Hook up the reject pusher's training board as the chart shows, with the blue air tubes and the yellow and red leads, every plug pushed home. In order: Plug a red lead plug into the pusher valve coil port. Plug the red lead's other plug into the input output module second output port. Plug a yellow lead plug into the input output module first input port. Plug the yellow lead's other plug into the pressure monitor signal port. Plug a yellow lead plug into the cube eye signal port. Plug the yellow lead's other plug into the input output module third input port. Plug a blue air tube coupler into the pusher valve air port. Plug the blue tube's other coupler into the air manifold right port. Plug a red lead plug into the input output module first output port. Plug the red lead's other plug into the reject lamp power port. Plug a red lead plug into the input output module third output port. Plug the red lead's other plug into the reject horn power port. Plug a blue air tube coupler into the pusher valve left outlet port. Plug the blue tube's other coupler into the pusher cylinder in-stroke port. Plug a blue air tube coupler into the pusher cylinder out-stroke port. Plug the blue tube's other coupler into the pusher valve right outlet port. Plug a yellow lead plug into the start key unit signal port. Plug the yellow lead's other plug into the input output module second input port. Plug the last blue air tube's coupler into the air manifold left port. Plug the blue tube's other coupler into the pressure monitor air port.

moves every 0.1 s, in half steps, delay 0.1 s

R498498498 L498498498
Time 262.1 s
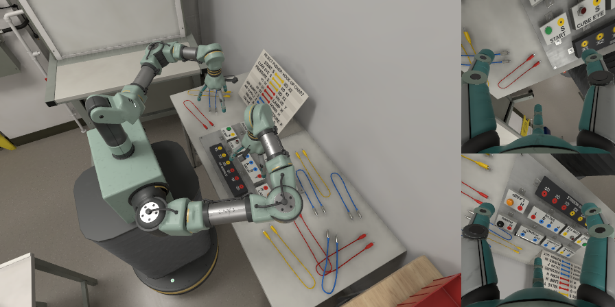C555 R522703385500600500455500589142t500418647i571541647m429541647e535658317 L484709476500600500545500411142t500582647i571459647m429459647e420665501

hold
hold
L499496496
hold
L499496496
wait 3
Rt500501500i499500500m501500500 Lt500499500i499501500m501500500
R493504505500498500500t500509500i492496500m508496500 L497492494t500491500i492505500m508505500
R487514516500494500500t500512500i490494500m510494500 L496488489t500488500i490506500m510506500
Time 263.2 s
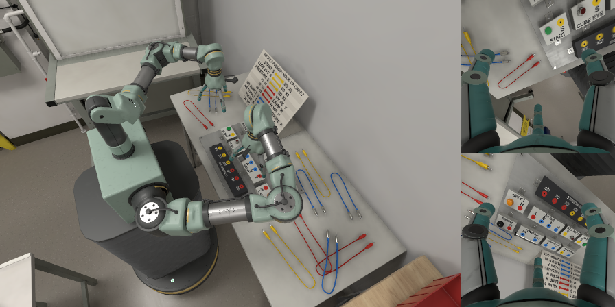C555 R522703385500600500455500589142t500419647i570540647m430540647e535658317 L484709476500600500545500411142t500581647i570460647m430459647e420665501

R474534537500490500500t500511500i491494500m509494500 L492490477t500489500i490505500m510506500
R461552555500484500500t500507499i491495499m509495499 L488496467t500492500i490505500m509505500
R449574572500480500500t500506500i491495500m509495500 L485504460t500494500i490505500m510506500
R446588576502478500500t500505500i491495500m509495500 L484510456t500495500i491506500m510505500
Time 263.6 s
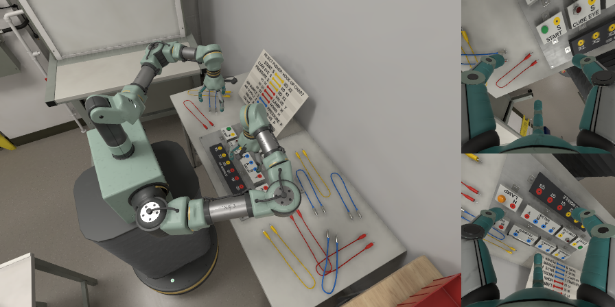C555 R518709391500600500449500586116t500433647i556533647m444533647e535661323 L483708472500600500545500411116t500567647i556467647m443467647e421665500

R451590569502482500500t500506500i490494500m510494500 L487512460t500495500i491506500m509505500
R460582553502486500500t500507500i490494500m510494500 L490510467t500493500i490506500m510506500
R473564535502490500500t500508500i490494500m510494500 L492506477t500492500i490506500m510506500
R485546517t500508500i490494497m510494497 L495502485t500491500i490506500m510506500
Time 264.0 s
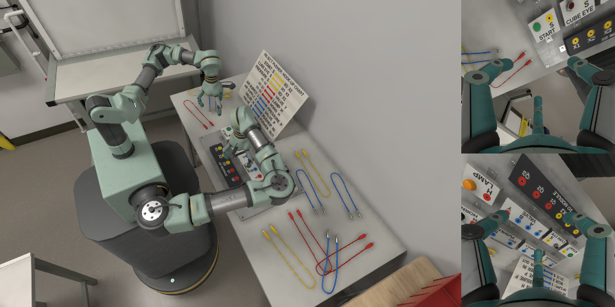C555 R510723403500600500441500581092t500441647i545526647m455526647e534671336 L481710467500600500545500411092t500559647i545474647m455474647e422667500

R491526506t500508500i490494493m510494493 Lt500492500i490506500m510506500
Rt500508500i490494489m510494489 Lt500492500i489506500m510506500
Rt500509499i489494489m511494489 Lt500492500i489506500m511506500
Rt500512494i490494493m510494493 Lt500489500i489506500m511506500
